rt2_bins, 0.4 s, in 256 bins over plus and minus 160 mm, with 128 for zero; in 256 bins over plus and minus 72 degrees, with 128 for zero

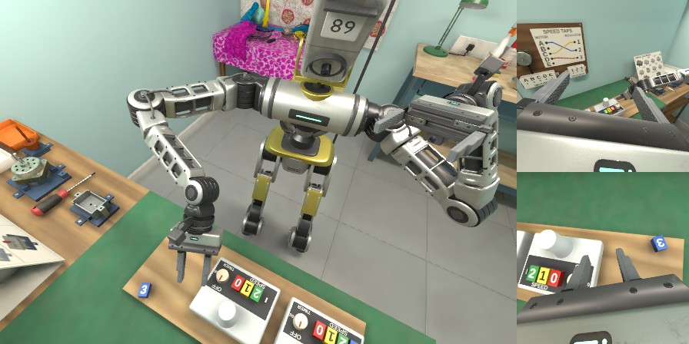R 577 -162 93, 65 12 -75, 18 -98 0, 45. L 350 171 445, 78 -63 -7, -62 -74 -25, 110. Base. Camera 711 -8 678, -65 -13 -75, -28 96 8

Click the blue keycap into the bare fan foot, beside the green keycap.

0 141 99 125 128 132 60 150 128 128 128 128 128 128 0 128 128 128
